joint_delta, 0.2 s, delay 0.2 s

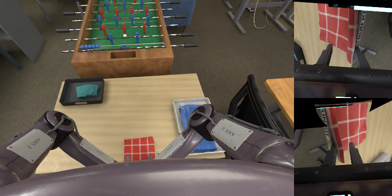R joints 45 0 -135 92 -62 -86 107, 224 -28 35, 64 1 -77, 77 1 64, 28. L joints 48 10 -139 99 -36 -89 82, 225 81 35, 65 7 -76, -76 2 -65, 47. Torso joints 878. Base. Camera 122 -5 814, 52 -4 -85, -7 -100 0

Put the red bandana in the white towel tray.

R481522528517484470487472 L491510508517498480494453 B500500500
